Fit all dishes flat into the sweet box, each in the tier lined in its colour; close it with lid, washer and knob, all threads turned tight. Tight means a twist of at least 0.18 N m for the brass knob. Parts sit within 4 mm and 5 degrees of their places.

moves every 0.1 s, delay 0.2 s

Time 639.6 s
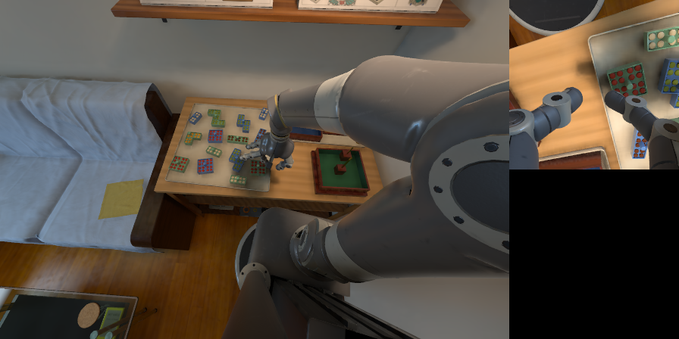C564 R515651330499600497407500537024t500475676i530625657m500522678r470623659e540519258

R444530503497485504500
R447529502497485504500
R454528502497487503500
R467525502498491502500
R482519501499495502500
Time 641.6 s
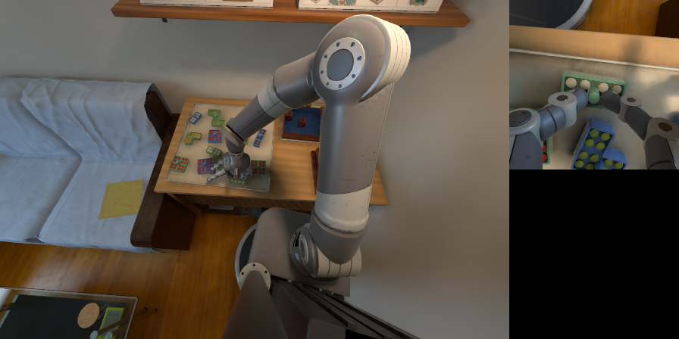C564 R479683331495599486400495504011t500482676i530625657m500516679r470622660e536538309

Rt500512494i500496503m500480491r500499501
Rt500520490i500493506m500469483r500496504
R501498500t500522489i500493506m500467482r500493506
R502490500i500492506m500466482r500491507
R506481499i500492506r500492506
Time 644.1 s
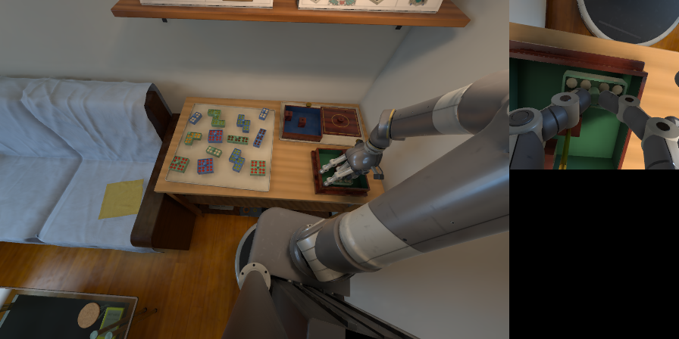C564 R603663323494599486400494494007t500484675i530595676m500515678r470596676e573525271

R530504499e519507501
R515503500500499499500
R505502500
hold
hold
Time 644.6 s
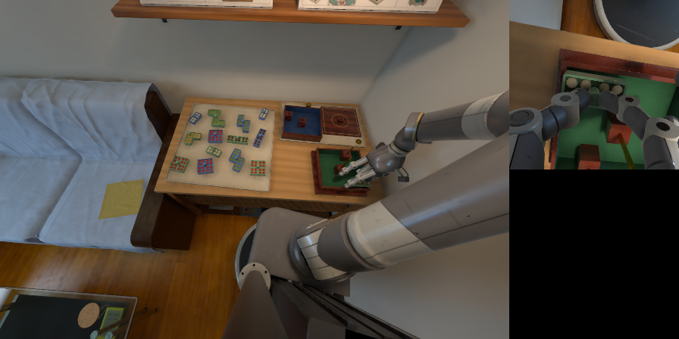C564 R618665322495599486400494493007t500484675i530594676m500515678r470595676e582528272

hold
R500501500
R499504500
R499509499
R500514499
R500517500501500500500
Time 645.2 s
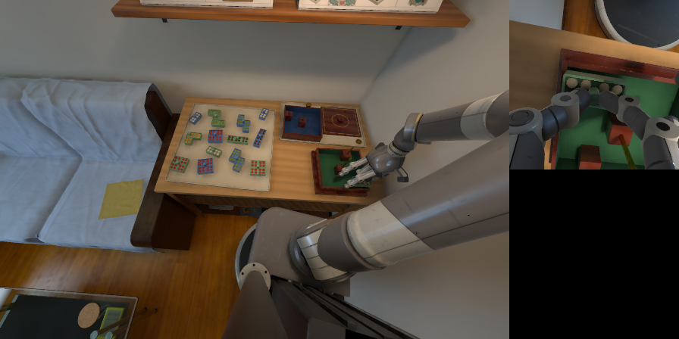C564 R618667322496599487400495492007t500484675i530594676m500515678r470595676e583529273

R500517500
R499516500
R500515501500500499500
R500511500
R500506500
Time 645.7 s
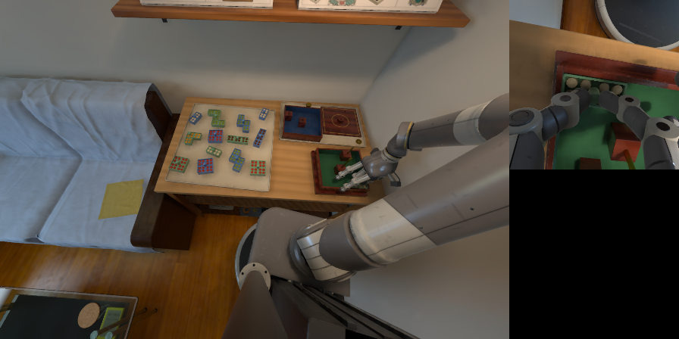C564 R618675322496599487400495492007t500484675i530594676m500515678r470595676e587532275

hold
R500500500
hold
hold
R500500500t500511495m500482492
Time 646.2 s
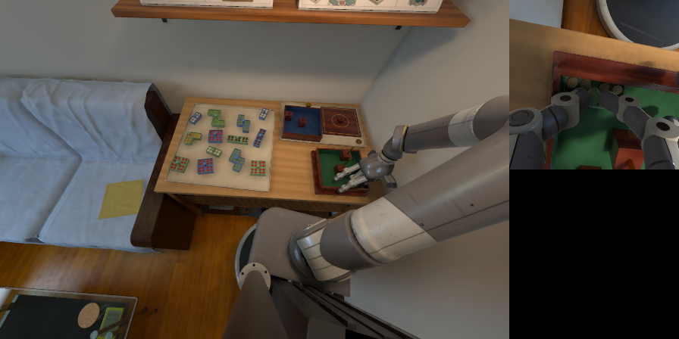C564 R618678322497599487400496492007t500484675i530594676m500515678r470595676e589533277

Rt500499500m500499500
Rt500498500m500501500
Rt500498500m500502500
Rt500497500m500503500
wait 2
Rt500498500
R500497500
R499491500
R494488501500502500500t500496500i500513494m500503500r500512494
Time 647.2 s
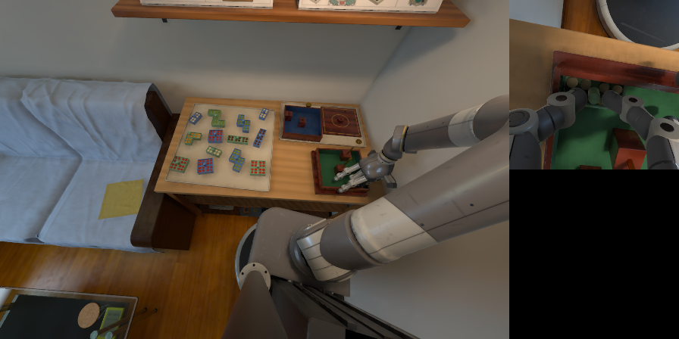C564 R618678322497599487400496492016t500479676i530594676m500519678r470595676e589533276

R485487503500505500500i500517491r500517491
R470489507500510500500i500520488m500503500r500521487
R454492511500515501500i500516489r500515489
R442495514500518501500i500514490r500513490
R437497515499520500500i500509493r500509493
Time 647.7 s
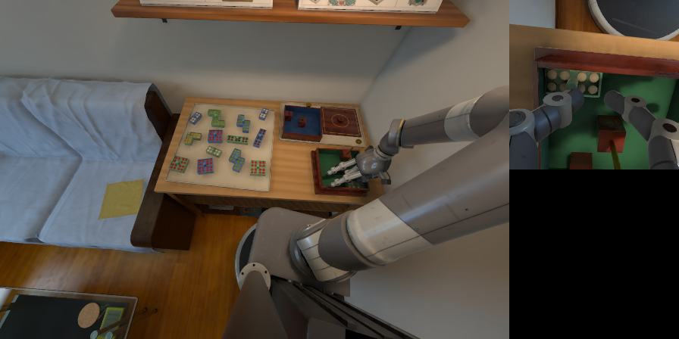C564 R605672325495599488400495507023t500476676i530615665m500522678r470615665e580528275

R434499515499521500500r500506495
R433500515500522501500i500502498
R434501515501522502500
R434502516500521501500r500503497
R434504516500521501500i500502498
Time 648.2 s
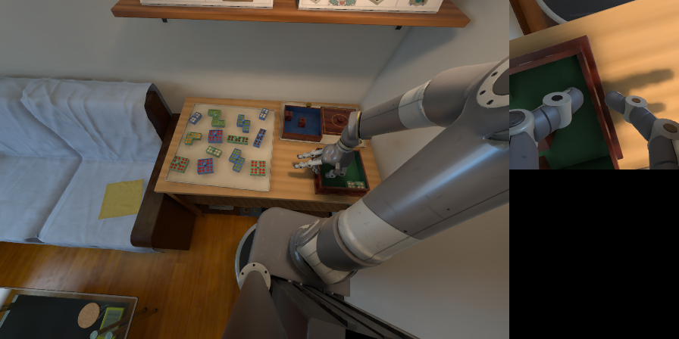C564 R569671333490599490411496546023t500476676i530623658m500522678r470621660e567525279

R433505516501522501500i500503497
R434504515501522502500
R433504515500521502500
R434505515500521501500r500504496
R435505515501521501500
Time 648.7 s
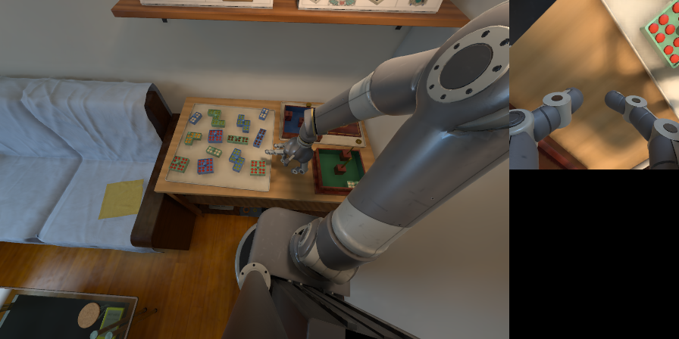C564 R532673341487599495437496578024t500476676i530622659m500522678r470622659e556526287

R442504514501518501500
R454504511501514501500
R469504508501510501500
R485503504501505501500
R496501502501502501500
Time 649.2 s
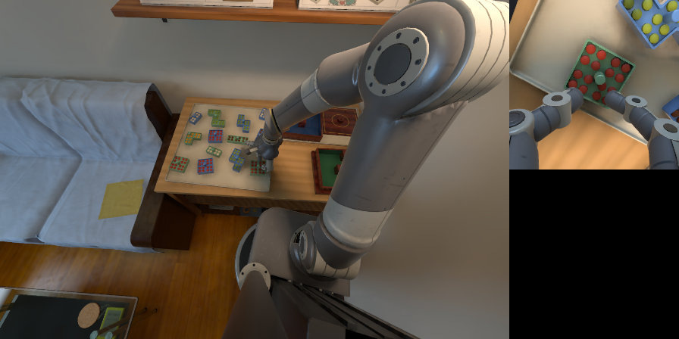C564 R505676347486599499464496593024t500476676i530622659m500522678r470622659e545529295

R500500501
R500500500
hold
hold
R500503500
R500507500
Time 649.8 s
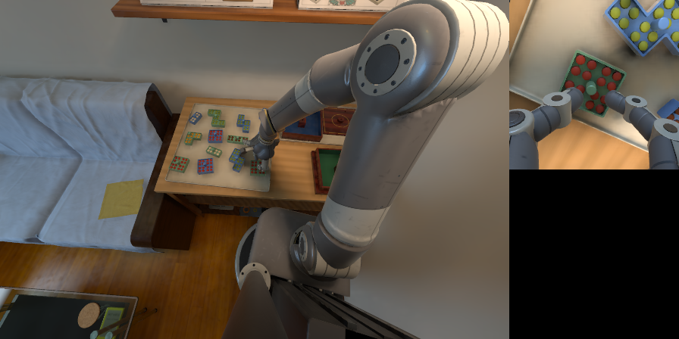C564 R503676347486599500465495594024t500476676i530622659m500522678r470622659e544529296

R500513500499499501500
R500517500t500504500i500502498m500495500r500503497
R500514501t500505500
R499508500m500494500
R500503500t500505500i500503497m500494500
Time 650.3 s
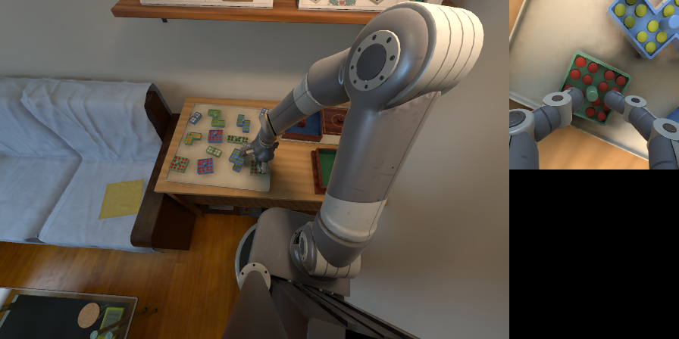C564 R503683347485599499465495593018t500478676i530622660m500519678r470621660e544533302

R500501500t500499500m500494500
Rm500494500
Rt500507497i500502498m500488495r500502498
Rt500517493i500499501m500477488r500498501
Rt500524490i500495504m500469482r500495504
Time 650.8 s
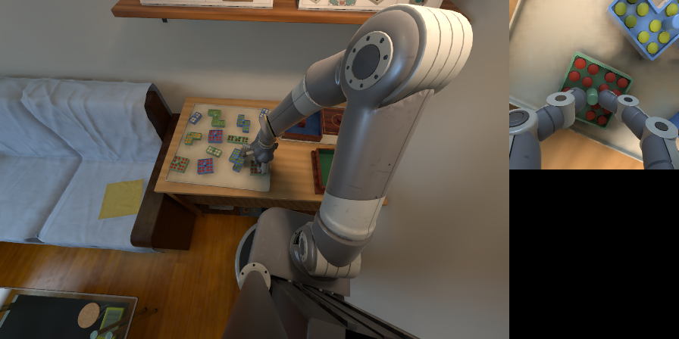C564 R503684348485599499465495593010t500479676i530621661m500513679r470621660e544533302

R500499500t500523490i500493506m500470483r500493505
R500494500t500523490i500492506m500469483r500495504
R502488500t500522490i500493505r500497502
R507484498i500495503r500499500
R516481496
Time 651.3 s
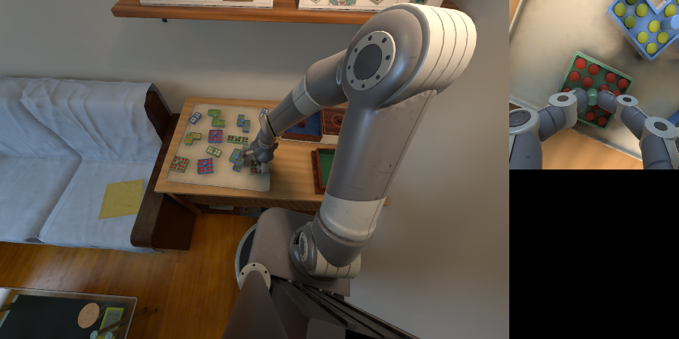C564 R504681347485599499465495593007t500482675i530610669m500512678r470609669e544532300

R532481492i500501499r500496502
R547482489r500493504
R558483486500501500500r500492504
R564484485
R566485484r500495503
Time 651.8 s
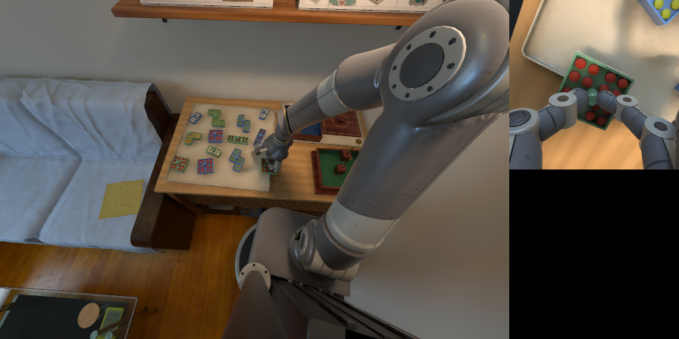C564 R523672343484599500465494594007t500482675i530603673m500512678r470602673e552525285

R566487484r500494502
R566489484499501499500
R566490485
R567493485
R565497485
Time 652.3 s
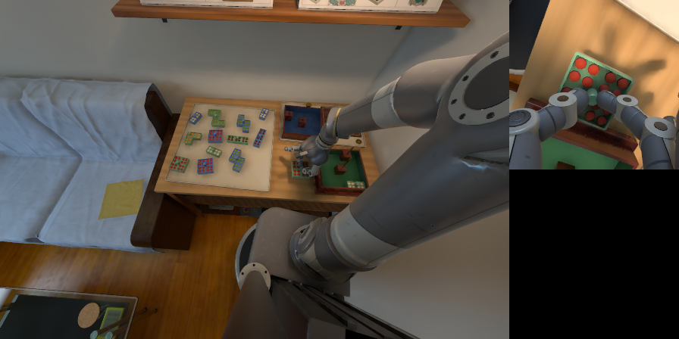C564 R559665334484599501466494594007t500482675i530603673m500512678r470594676e556521271

R557500487
R546502490499501499500
R529504493
R515505497
R505503499
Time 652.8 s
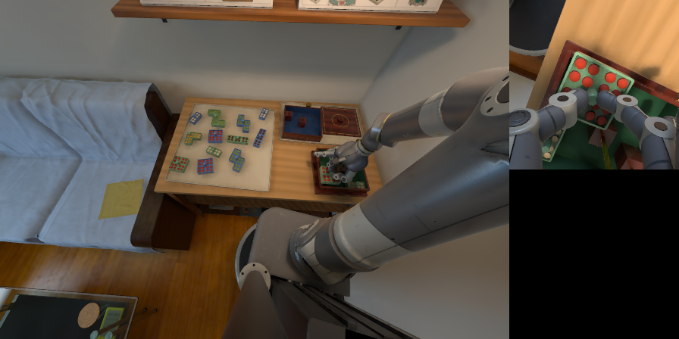C564 R586665328484599500467495594007t500482675i530603673m500512678r470594676e564523272

hold
hold
hold
R500501500
R500504500500499500500
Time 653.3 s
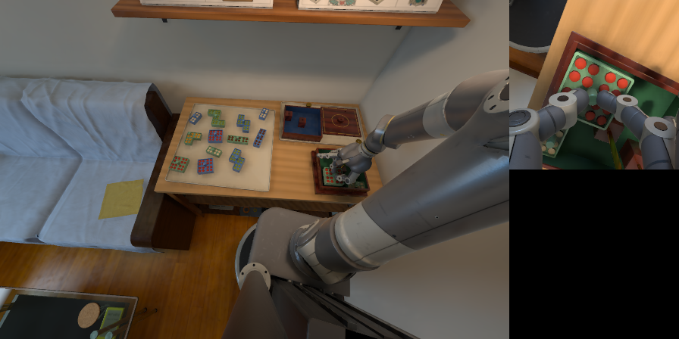C564 R588666328485599500467495594007t500482675i530603673m500512678r470594676e565523272

R499509500
R499513501500499500500
R500515501
R500517500
R500516499
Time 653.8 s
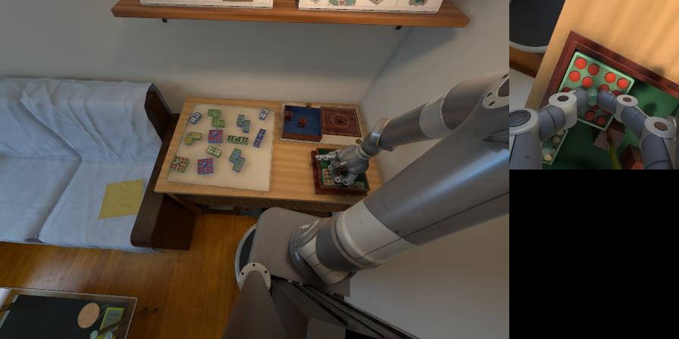C564 R588671328485599499466495594007t500482675i530603673m500512678r470594676e569525276

R500514500
R500510500
R500505500
R500502500
hold
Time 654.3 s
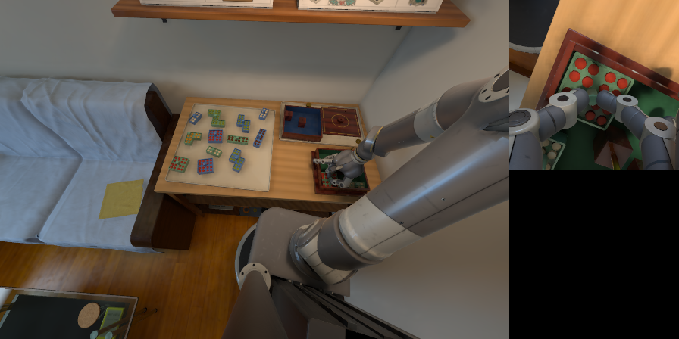C564 R588678328485599500466495594007t500482675i530603673m500512678r470594676e573527280

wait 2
Rt500511496i500503498m500483493
Rt500501500i500501500m500499500
Rt500498500m500501500
Rt500497500m500502500
Rt500497499m500502499
Rm500502499r500502499
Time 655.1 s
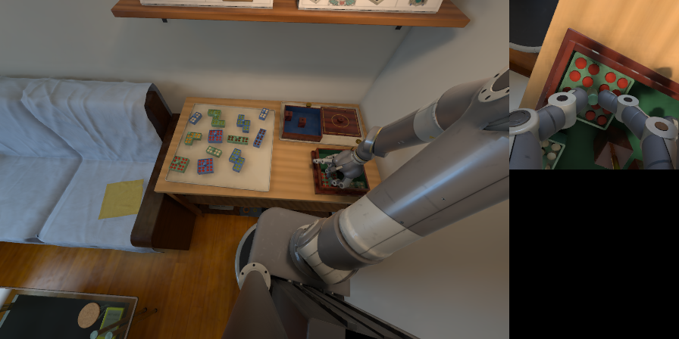C564 R588678328485599500466495594011t500480676i530603673m500515679r470594676e573527280

Rt500498500i500502499m500503500r500504498
Rt500500501i500509494m500504500r500512494
R500497500t500501501i500512492r500515492
R500493500i500512491r500519489
R498488500500499500500t500498500i500508494m500504500r500516490
R495485501t500497500i500505496r500513491
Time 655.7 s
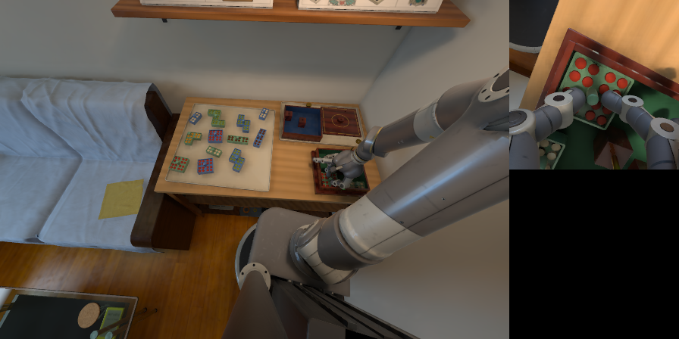C564 R587677328485599500466495594018t500478676i530611668m500519678r470607670e572527279

R484486502500497499500i500505496r500508494
R469490504500493498500i500505496r500505496
R454493506500489498500i500505496
R442496509501486498500i500505496r500501499
R435499509502485498500i500505495
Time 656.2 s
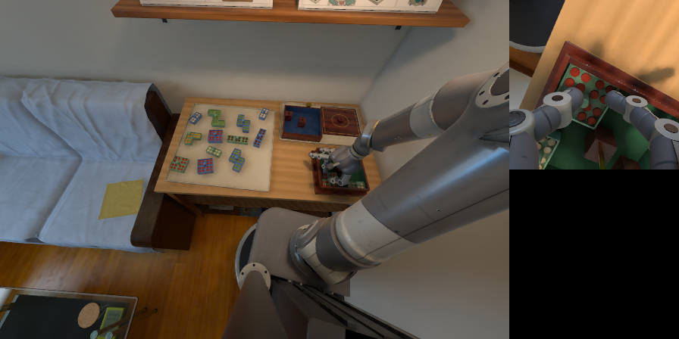C564 R578671329487599499458496591024t500476676i530618663m500523678r470624658e563523275

R433500509502484498500i500505496
R432501509502484499500i500505496r500502498
R432502509502485499500
R432502509502485499500i500503497
R432502509502484499500
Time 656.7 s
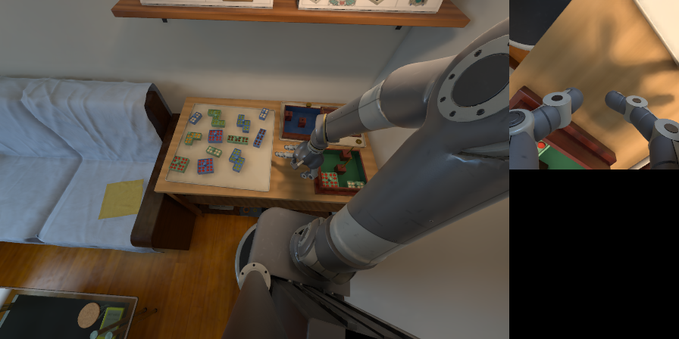C564 R542671334492600499433496575024t500476676i530623659m500523678r470623659e552522277

R432503510502484499500
R432503509503484499500e486509525
R432503509503484500500e484511526
R433503509503484500500
R432503509503484500500
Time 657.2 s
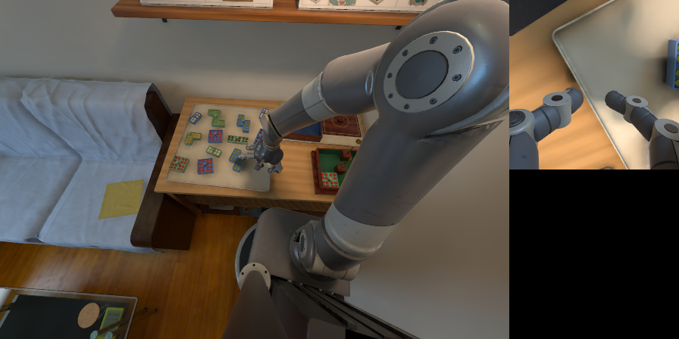C564 R505672339496600501414496551024t500476676i530625657m500523678r470623659e543526290

R432503509503485500500
R433503509503485500500
R434503509503484500500
R433502510503484501500
R433502510504485501500
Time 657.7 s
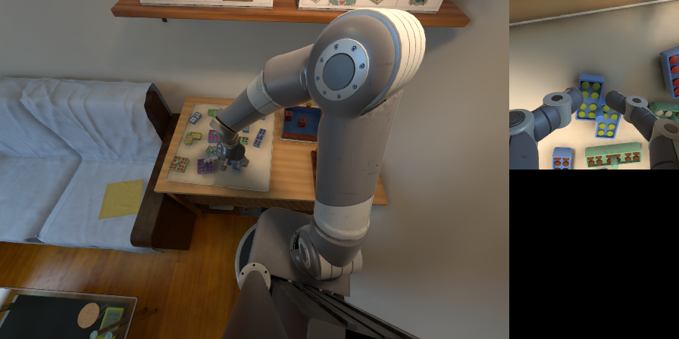C564 R467674343497600504403496523024t500476676i530625657m500523678r470623659e526536304

R433503509504484501500
R433503509504484501500
R434503510503485501500
R435502510503485501500
R440502509503485502500
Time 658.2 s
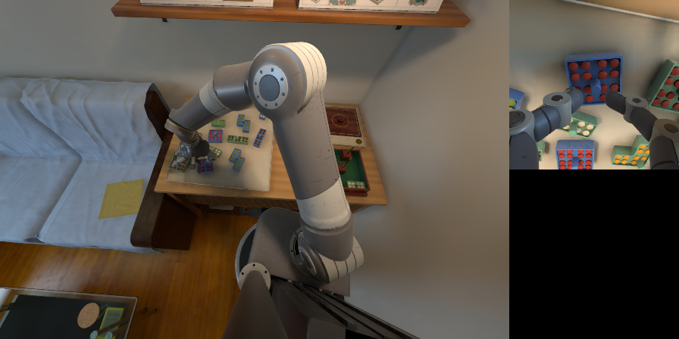C564 R430675348495599509400496493024t500476676i530625657m500523678r470623659e506551312

R449502507503487502500
R464502506503491502500
R480501504502495501500
R493500503
hold
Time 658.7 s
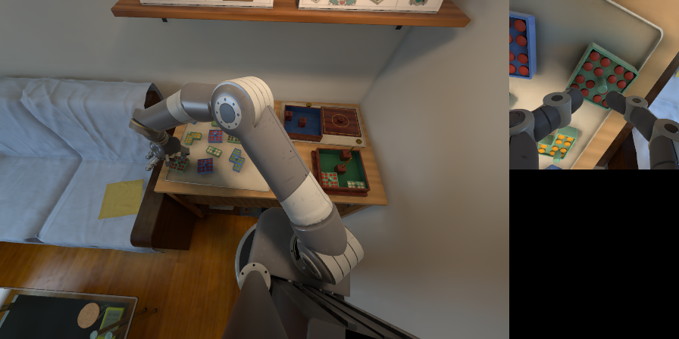C564 R403677352492599511404495471024t500476676i530625657m500523678r470623659e492564314

hold
hold
R500502499
R500506499500500501500
R500512499
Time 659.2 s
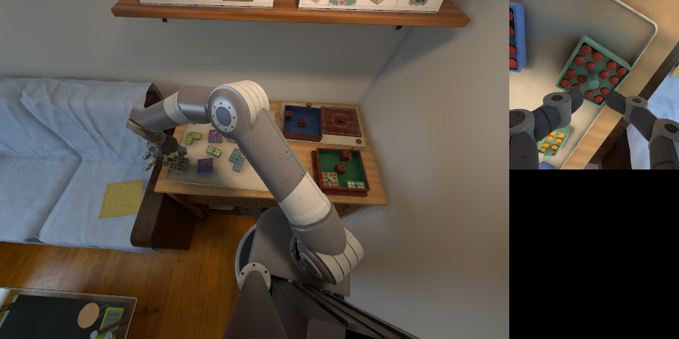C564 R402677352491599512405495470024t500476676i530625657m500523678r470623659e491564314

R499515499t500504500m500496500r500502498
R499513499t500505500m500495500
R500508499
R501504500t500505500m500495500
Rt500505500m500495500
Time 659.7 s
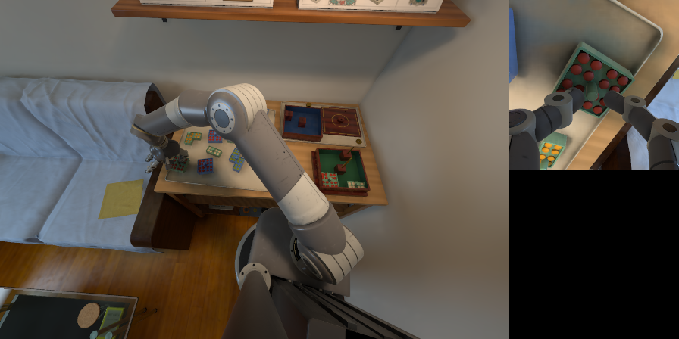C564 R402683352491599512405495470017t500479676i530625657m500519678r470622659e490567315

Rt500505500m500495500
Rt500499500m500499500
R499500499t500508497i500497503m500488495r500501499
Rt500516493i500493506m500476488r500497502
Rt500523489m500467482r500494505
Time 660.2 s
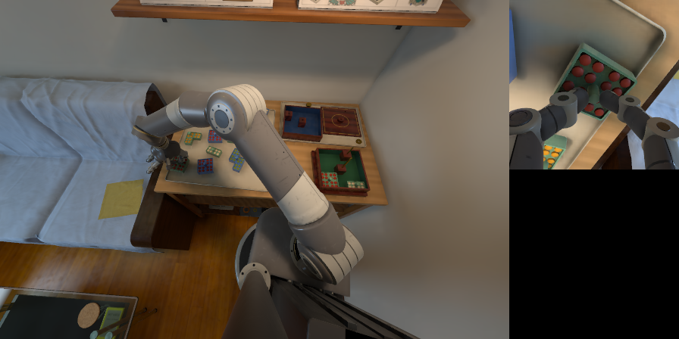C564 R401683351491599512405495470010t500481676i530625657m500515678r470622659e490567315

R500500500i500492506m500469483r500492506
R500497500i500492506m500468483r500494504
R500493500i500492506r500496503
R503487501i500492505r500499501
R506482501i500492505
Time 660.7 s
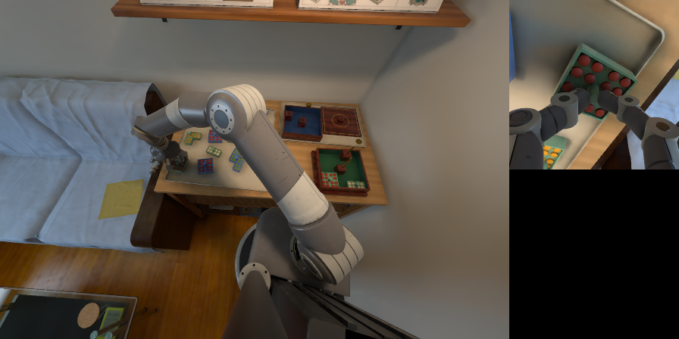C564 R401682351491599512405495470007t500483675i530613666m500514677r470607671e490567315

R516479500i500492505
R531479498500499500500i500492505
R548479499i500492504r500499500
R560482499500499500500
R566486498500498500500e549466493
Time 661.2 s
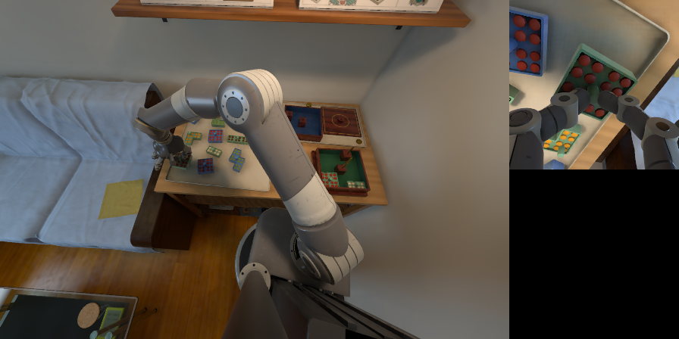C564 R415672351490599512405494469007t500484675i530601674m500514677r470608670e502554313

R569489497499498499500i500496502r500495503
R569492497499498499500r500493504
R568494498
R568495498499498499500
R568496498r500497501
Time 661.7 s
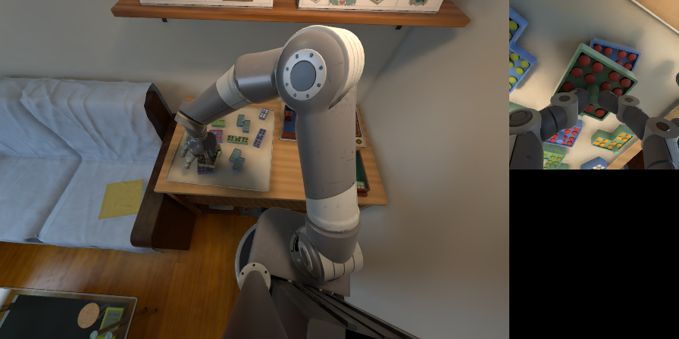C564 R448667350489599512406494466007t500483675i530595676m500514677r470602673e523540308

R569497499499499499500
R567498499499499499500
R565498498500498499500r500497501
R563498498
R562498498499499500500
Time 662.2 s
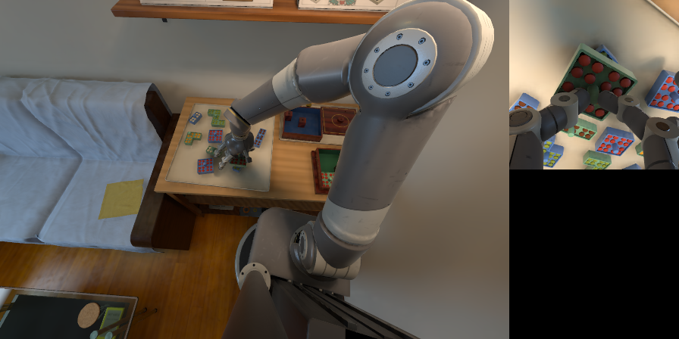C564 R488665350489599511407494463007t500484675i530595677m500514677r470598675e547528293

R561498499499499500500
R560498499500498499500
R560498498
R561498498499499499500
R565498499499499500500
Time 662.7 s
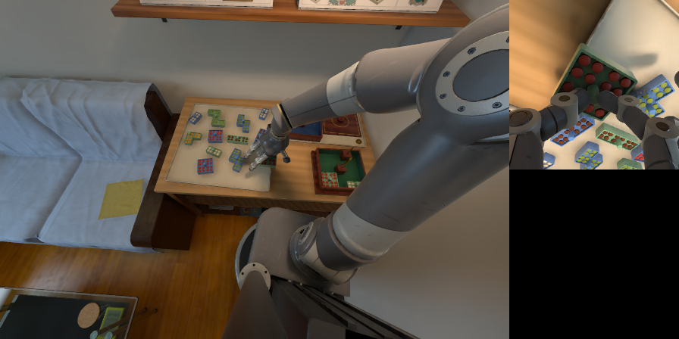C564 R521664349489599511408494460007t500484675i530595677m500514677r470596676e558524280

R567498498500498500500e514499485
R568498498500498499500
R568499498
R568499498500499499500
R567499498500498499500
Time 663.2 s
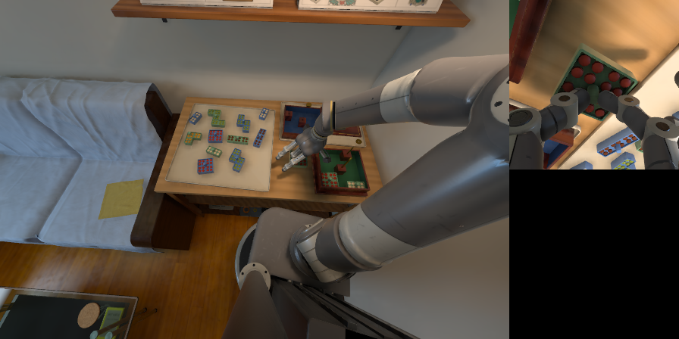C564 R558664348488599510410494458007t500484675i530595677m500514677r470596676e569524273

R560500498
R550502499500499499500
R534503500
R518505500
R506504500
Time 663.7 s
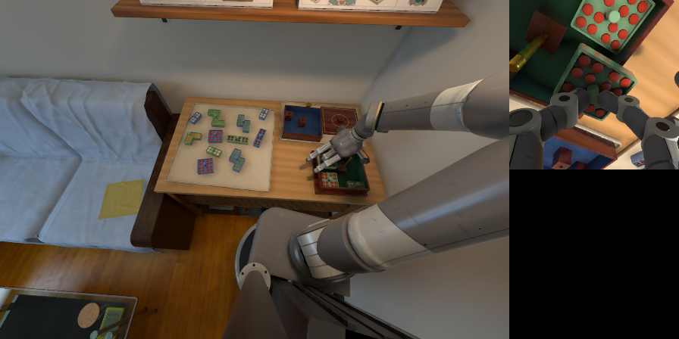C564 R587664347488599510411494455007t500483675i530595677m500514677r470596676e581528271

hold
hold
R500499500
hold
R500500500
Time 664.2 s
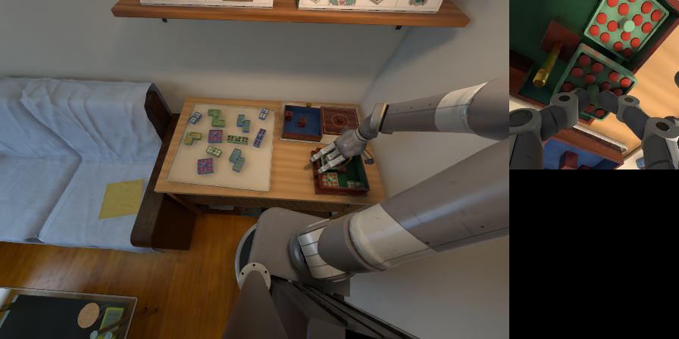C564 R589665347489599510411494455007t500483675i530595677m500514677r470596676e582528271

R500502500
R499505500
R499509500
R499514499499501499500
R499516499
R499516500500500500500
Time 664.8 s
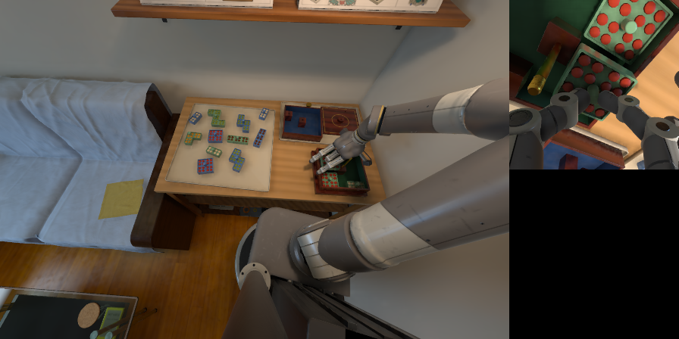C564 R589670347489599510410495456007t500483675i530595677m500514677r470596676e584530274

R500516500
R501514500
R500509500
R500505499
hold
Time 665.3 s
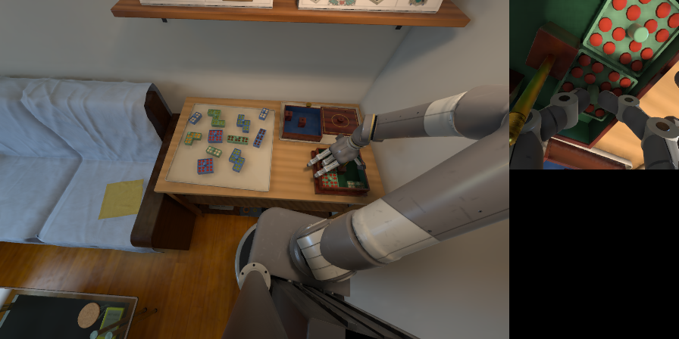C564 R589678347489599509410494456007t500483675i530594677m500514677r470596676e589533278

hold
Rt500519491m500471485r500499501
Rt500509497m500486495r500499500
Rt500499500m500500501r500500499
Rt500498500m500502500r500501500
Rt500497500m500503500r500501500
Rm500502499
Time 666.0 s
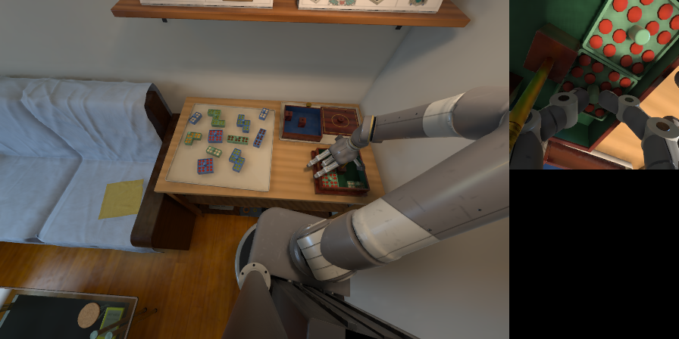C564 R589678347489599510410495456012t500481676i530595677m500516678r470596676e589533278

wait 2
Rt500499499m500501500
R499494500t500495500i500514493m500504501r500513493
R498485501i500519490m500505500r500519489
R491482504500502500500i500517490m500504500r500522486
R480484508499504500500i500512491r500516489
